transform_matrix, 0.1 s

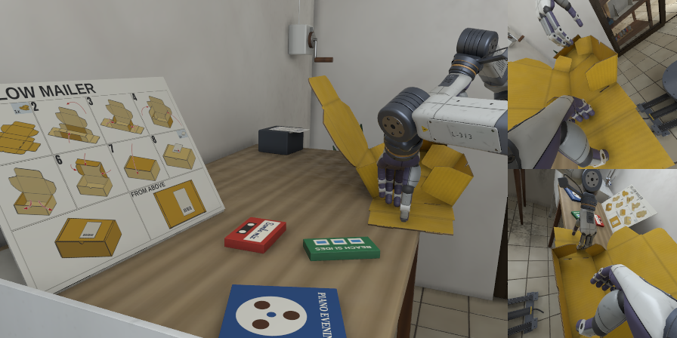R 493 -43 912, -8 -6 -100, 66 75 -10, 71, tips 15 4 125, 21 90 125, 4 91 125, -12 90 121, -27 91 109. L 558 208 797, 1 0 -100, -13 99 0, 67, tips 16 -6 125, 21 -88 125, 4 -88 125, -12 -90 121, -27 -88 110. Base. Camera 483 1091 1079, 40 -89 -24, -91 -41 0
right matrix: -0.750 0.656 -0.082 0.493 0.661 0.749 -0.057 -0.043 0.024 -0.097 -0.995 0.912; gripper: 0.071; thumb: 0.015 0.004 0.125; index: 0.021 0.090 0.125; middle: 0.004 0.091 0.125; ring: -0.012 0.090 0.121; little: -0.027 0.091 0.109
left matrix: -0.991 -0.134 0.010 0.558 -0.134 0.991 -0.001 0.208 -0.010 -0.002 -1.000 0.797; gripper: 0.067; thumb: 0.016 -0.006 0.125; index: 0.021 -0.088 0.125; middle: 0.004 -0.088 0.125; ring: -0.012 -0.090 0.121; little: -0.027 -0.088 0.110
base: 0.000 0.000 0.000

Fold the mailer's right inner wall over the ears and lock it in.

right matrix: -0.509 0.851 -0.132 0.475 0.861 0.506 -0.057 -0.048 0.019 -0.143 -0.990 0.916; middle: 0.004 0.090 0.125; ring: -0.012 0.091 0.121; little: -0.027 0.092 0.109
left matrix: -0.991 -0.135 0.004 0.558 -0.135 0.991 0.002 0.210 -0.004 0.002 -1.000 0.784; gripper: 0.074; thumb: 0.013 -0.002 0.124; index: 0.020 -0.092 0.125; middle: 0.003 -0.091 0.126; ring: -0.013 -0.090 0.121; little: -0.028 -0.092 0.108
